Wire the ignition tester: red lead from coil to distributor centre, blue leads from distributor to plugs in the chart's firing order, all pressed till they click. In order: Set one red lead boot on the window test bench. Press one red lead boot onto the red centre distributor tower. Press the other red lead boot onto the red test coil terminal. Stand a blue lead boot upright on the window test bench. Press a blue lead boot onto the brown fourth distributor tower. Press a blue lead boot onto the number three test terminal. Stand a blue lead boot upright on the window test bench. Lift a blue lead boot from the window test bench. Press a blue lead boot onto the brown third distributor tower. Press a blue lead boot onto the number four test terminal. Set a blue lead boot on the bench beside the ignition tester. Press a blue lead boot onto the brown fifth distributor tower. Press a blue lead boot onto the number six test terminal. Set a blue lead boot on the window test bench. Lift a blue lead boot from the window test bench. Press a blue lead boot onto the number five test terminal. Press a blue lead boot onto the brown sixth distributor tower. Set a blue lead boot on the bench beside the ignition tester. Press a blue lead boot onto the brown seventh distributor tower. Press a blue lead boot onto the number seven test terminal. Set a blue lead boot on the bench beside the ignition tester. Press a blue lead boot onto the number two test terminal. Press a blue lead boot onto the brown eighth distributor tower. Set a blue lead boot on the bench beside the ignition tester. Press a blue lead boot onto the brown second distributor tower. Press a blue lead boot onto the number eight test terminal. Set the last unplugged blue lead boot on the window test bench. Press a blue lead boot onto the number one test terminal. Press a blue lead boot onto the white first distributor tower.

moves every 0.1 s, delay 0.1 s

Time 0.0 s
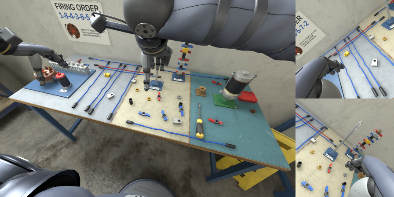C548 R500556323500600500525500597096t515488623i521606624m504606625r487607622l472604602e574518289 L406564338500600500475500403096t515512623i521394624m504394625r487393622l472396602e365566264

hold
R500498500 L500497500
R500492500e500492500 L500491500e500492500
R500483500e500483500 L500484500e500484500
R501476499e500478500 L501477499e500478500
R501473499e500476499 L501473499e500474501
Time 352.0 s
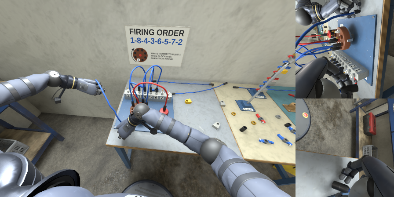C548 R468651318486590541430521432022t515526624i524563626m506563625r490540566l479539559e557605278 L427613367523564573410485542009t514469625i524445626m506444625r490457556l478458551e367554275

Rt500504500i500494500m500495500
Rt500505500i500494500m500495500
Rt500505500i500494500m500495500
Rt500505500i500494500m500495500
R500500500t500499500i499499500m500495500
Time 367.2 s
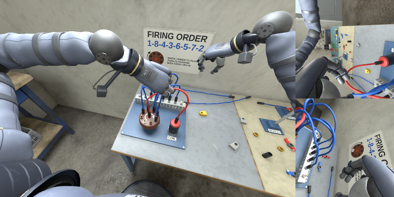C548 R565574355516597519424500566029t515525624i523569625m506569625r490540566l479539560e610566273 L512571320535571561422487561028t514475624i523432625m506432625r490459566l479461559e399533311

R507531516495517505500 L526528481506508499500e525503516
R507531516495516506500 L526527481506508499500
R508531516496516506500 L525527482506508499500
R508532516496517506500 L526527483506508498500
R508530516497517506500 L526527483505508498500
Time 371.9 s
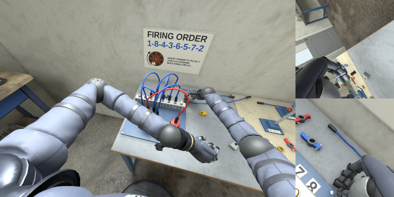C548 R568654378489599500497500600011t515534624i524561626m506560625r491540561l480539555e588596275 L559618289571544555454471584028t514475624i523432625m506432625r490459566l479461559e449573324

hold
hold
R501497500500500501500r499501498l500501499 L499501500t501509500i500491500m500491500
R501491500501500502500 L498502500t501518500i500482500m500482500
R501485500502500504500 L498502500
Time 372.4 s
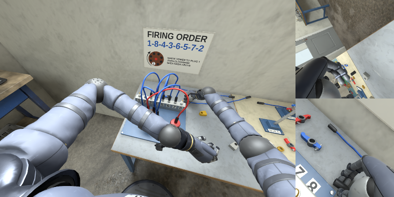C548 R568652378488599500497499600011t514534624i524560626m506560625r490540558l479540552e588596275 L559618289571544555454471584044t515483624i524423625m506423625r490459566l479461559e448573323

R501482499502501505500r500501499l500501499 L498502500501501499500t500511500
R502478499502501507500 L497502499
R502475500502501509500 L496502499
R503471499503501511500r500502499l500501499 L496501499
R503467499503501513500e515494493 L496501499500500499500
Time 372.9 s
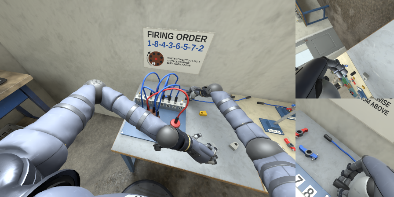C548 R569640377473596505499495600011t514534624i524560626m506560625r490541557l478541551e594595272 L557619289572543554454470584064t515494624i523414625m506414625r490459566l479461559e446575323

R505462498504502514500e516494493 L495501499
R504457499505503516500 L495501499
R504457498505503517500 L495501499
R505457498505503517500 L496500498
R505456498505503517500 L496499498
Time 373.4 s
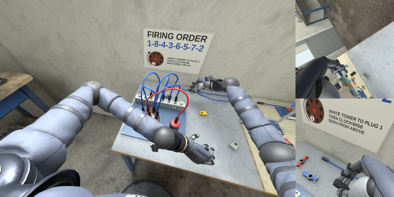C548 R570620377450586514506487599011t514534624i524560626m506560625r490543556l478542551e601594267 L555620288572543554454471584065t515494624i523414625m506414625r490459566l479461559e443576323

R505454498505503516500 L496498498
R504452498505504515500 L496498498
R504450498505504515500 L497499498
R504449498505504513500 L497499498
R504448498505505512500 L497499498
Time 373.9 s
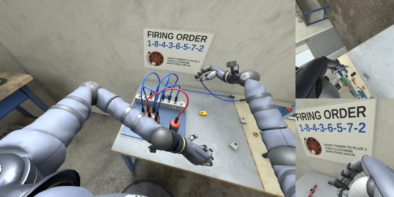C548 R572593377429566525517481597011t514534624i524560626m506560625r490543556l478542551e604592265 L553619287572543554454471584065t515494624i523414625m506414625r490459566l479461559e442576323

R505447497505505511500 L496499498
R505448495505504509500e509489499 L496499498
R504450493505504508500 L496499498
R504452490505504507500 L496499498
R504457486505503506500 L496499498500501499500
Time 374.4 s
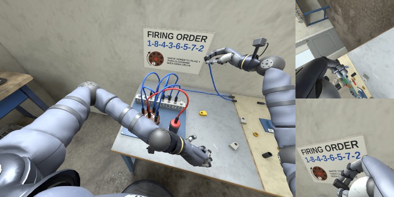C548 R574565374422550537529477593011t514534624i524560626m506560625r490543556l478542551e609587264 L551619286572543554454471584065t515494624i523414625m506414625r490459566l479461559e440576323

R504461481505502505500 L496499498
R505468475505501504500 L496499498
R505474470506500504500 L496499499
R505480466506498504500 L496499500500501501500
R505484463505497503500 L496499500500502501500
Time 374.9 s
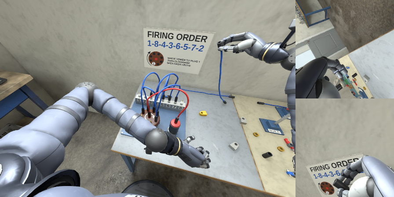C548 R576547362419539544534470589011t514534624i524560626m506560625r490543556l478542551e614588256 L549618285573542553455471584065t515494624i523414625m506414625r490459566l479461559e438576323

R506487461505496503500 L496499501500503501500
R506490460506494503500 L496499502500503501500
R506492461506493503500 L497499503500504501500
R506493463505492503500 L498500503500504501500
R507493467504492503500 L498500504500504501500
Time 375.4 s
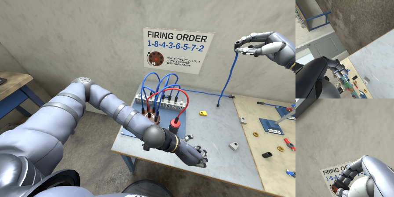C548 R579540341414530540528463588011t514534624i524560626m506560625r490543556l478542551e619592241 L547618286576543549461470587065t515494624i523414625m506414625r490459566l479461559e436570324

R507492471504491503500 L498500504499504501500
R506490475504491503500 L498499504499504502500
R505487478504491503500 L498498503500504502500
R504486478504491503500 L499498501500503501500
R503486477504491503500 L498498499
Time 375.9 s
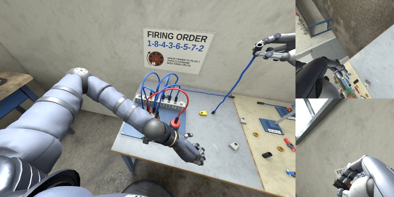C548 R582535326407523528516457589011t514534624i524560626m506560625r490543556l478542551e619594237 L546617288578546543468470590065t515494624i523414625m506414625r490459566l479461559e437561326

R501487475503491504500 L496498496500499501500
R499488473503491505500 L496499494500498501500
R498492470503491506500 L496502492500497500500
R497495467502491506500 L496504492500496499500
R497498465502491506500 L497506492500495499500
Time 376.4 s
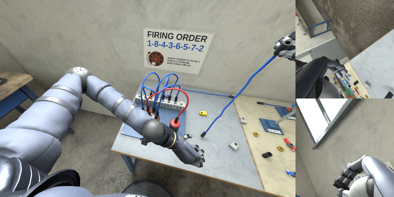C548 R582529311402513514506453588011t514534624i524560626m506560625r490543556l478542551e617599234 L544618285576546545466470589065t515494624i523414625m506414625r490459566l479461559e435566325

R496500465502492505500 L498508493500495499500
R496503465502493505500 L500510493500495499500
R496505466501494504500 L502511494501495499500
R497508468501495503500 L504513496501495499500
R498509470501496503500 L505514499500496499500
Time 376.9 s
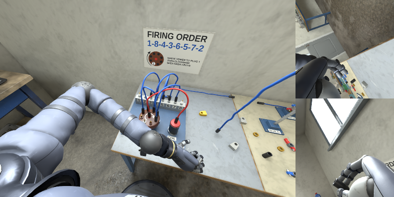C548 R580529291400504502500451587011t514534624i524560626m506560625r490543556l478542551e612607226 L544622282573545552457470585065t515494624i523414625m506414625r490459566l479461559e436580321

R498510473500497502500 L508516501
R498510475 L510516504500499500500
R499509478500499500500 L511515505
R500507479 L512514506
R500506480e494506485 L513513506
